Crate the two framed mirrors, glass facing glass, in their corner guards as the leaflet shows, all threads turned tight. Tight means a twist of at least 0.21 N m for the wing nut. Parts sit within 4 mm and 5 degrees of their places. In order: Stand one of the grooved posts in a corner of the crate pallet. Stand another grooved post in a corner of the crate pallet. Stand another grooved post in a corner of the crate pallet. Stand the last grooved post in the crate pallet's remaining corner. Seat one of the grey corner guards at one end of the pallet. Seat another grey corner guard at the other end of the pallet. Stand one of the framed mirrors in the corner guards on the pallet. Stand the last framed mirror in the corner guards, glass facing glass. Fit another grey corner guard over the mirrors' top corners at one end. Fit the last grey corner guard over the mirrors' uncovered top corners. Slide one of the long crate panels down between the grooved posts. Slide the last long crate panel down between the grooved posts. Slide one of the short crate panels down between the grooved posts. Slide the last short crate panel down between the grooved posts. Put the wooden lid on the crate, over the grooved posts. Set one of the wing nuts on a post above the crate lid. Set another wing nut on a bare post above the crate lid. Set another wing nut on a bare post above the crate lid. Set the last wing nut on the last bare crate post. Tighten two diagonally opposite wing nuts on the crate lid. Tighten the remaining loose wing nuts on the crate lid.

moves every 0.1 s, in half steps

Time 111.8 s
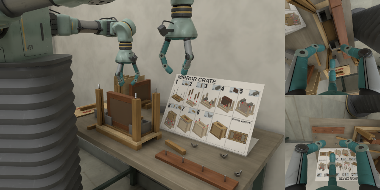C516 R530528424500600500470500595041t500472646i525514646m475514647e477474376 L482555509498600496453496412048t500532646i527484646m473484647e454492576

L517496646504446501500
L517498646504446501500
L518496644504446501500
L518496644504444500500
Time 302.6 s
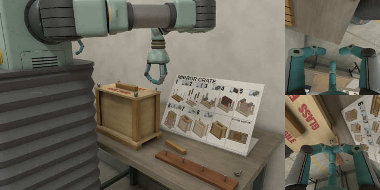C516 R517554488500600500598500481000t500492633i507504634m493504634e541489421 L402528570500600500509500400037t500527633i523487632m477487632e335476550

R492520505
hold
hold
hold
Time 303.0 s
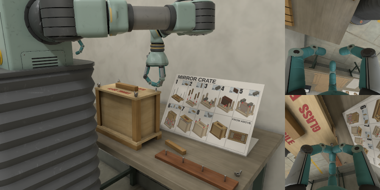C516 R517556488500600500599500484000t500492633i507504634m493504634e541490422 L402528570500600500509500400037t500527633i523487632m477487632e335476550

R499498497
hold
hold
hold
R500498494
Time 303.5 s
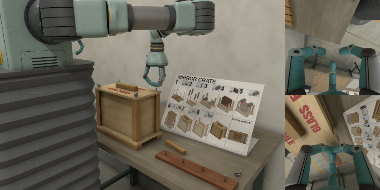C516 R516556488500600500599500484000t500492633i507504634m493504634e541490422 L402528570500600500509500400037t500527633i523487632m477487632e335477550

hold
hold
R501498496
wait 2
R509480486t500502498i497498497m503498497
